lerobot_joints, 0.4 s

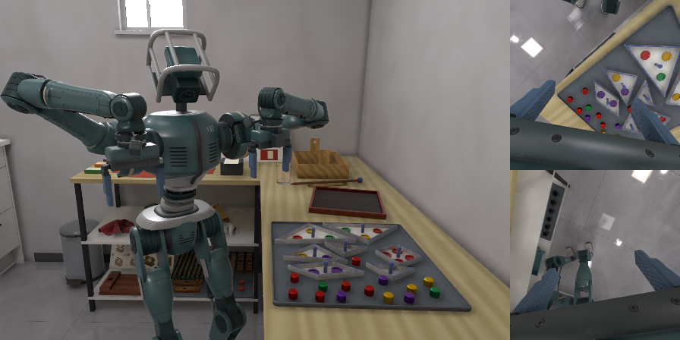R joints -21 128 34 112 -54 83 -142, 382 -291 291, 0 0 -100, 0 -100 0, 110. L joints 110 32 -83 103 -69 102 -106, 405 99 299, 0 0 -100, 0 100 0, 110. Torso joints 437. Base. Camera 1215 -552 583, -78 57 -26, 59 81 1
{"right_j1.pos": -21.1, "right_j2.pos": 128.5, "right_j3.pos": 34.2, "right_j4.pos": 112.1, "right_j5.pos": -54.3, "right_j6.pos": 83.4, "right_j7.pos": -141.5, "right_grip.pos": 100, "left_j1.pos": 110.0, "left_j2.pos": 31.6, "left_j3.pos": -83.5, "left_j4.pos": 102.5, "left_j5.pos": -69.3, "left_j6.pos": 102.4, "left_j7.pos": -105.8, "left_grip.pos": 100, "t1.pos": 437.0, "forward.pos": 0.0, "left.pos": 0.0, "turn_left.pos": 0.0}

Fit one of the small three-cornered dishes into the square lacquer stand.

{"right_j1.pos": -21.2, "right_j2.pos": 128.5, "right_j3.pos": 34.2, "right_j4.pos": 112.1, "right_j5.pos": -54.2, "right_j6.pos": 83.4, "right_j7.pos": -141.5, "right_grip.pos": 100, "left_j1.pos": 108.9, "left_j2.pos": 31.8, "left_j3.pos": -83.8, "left_j4.pos": 99.3, "left_j5.pos": -69.6, "left_j6.pos": 100.8, "left_j7.pos": -102.4, "left_grip.pos": 100, "t1.pos": 436.9, "forward.pos": 0.0, "left.pos": 0.1, "turn_left.pos": 0.0}
